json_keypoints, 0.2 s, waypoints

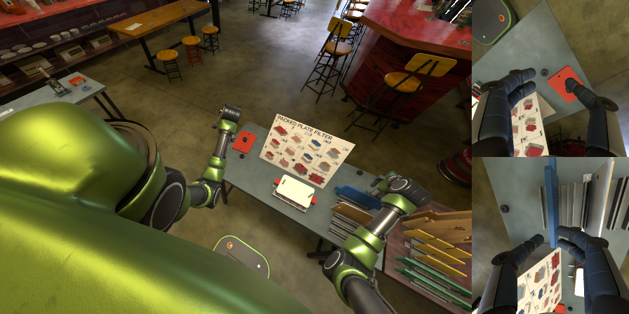R 678 -366 210, 21 -5 -98, -98 -2 -21, 20, tips 0 -19 145, 12 18 147, -12 18 147. L 574 385 232, 0 0 -100, 64 77 0, 46, tips 0 32 146, 12 -31 147, -12 -31 147. Base. Camera 95 37 920, 47 29 -84, 53 -85 0
{"right": {"points": [652.0, -360.2, 327.2, 697.2, -365.3, 214.4, 658.3, -366.0, 205.9], "thumb": [0.0, -19.1, 145.3], "index": [11.5, 17.7, 146.9], "middle": [-11.5, 18.1, 146.6]}, "left": {"points": [573.4, 385.3, 352.3, 594.6, 410.3, 232.2, 552.5, 359.8, 232.3], "thumb": [0.0, 32.2, 145.6], "index": [11.5, -30.7, 146.6], "middle": [-11.5, -30.7, 146.6]}, "base": [0.0, 0.0, 0.000]}

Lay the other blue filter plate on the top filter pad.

{"right": {"points": [696.4, -382.3, 308.5, 711.3, -383.9, 187.7, 671.3, -383.7, 189.4], "thumb": [0.0, -18.7, 145.3], "index": [11.5, 17.5, 146.9], "middle": [-11.5, 18.2, 146.6]}, "left": {"points": [573.3, 385.3, 352.2, 594.6, 410.4, 232.2, 552.3, 359.7, 232.2], "thumb": [0.0, 32.5, 145.8], "index": [11.5, -31.1, 146.6], "middle": [-11.5, -31.1, 146.6]}, "base": [0.1, 0.0, 0.000]}
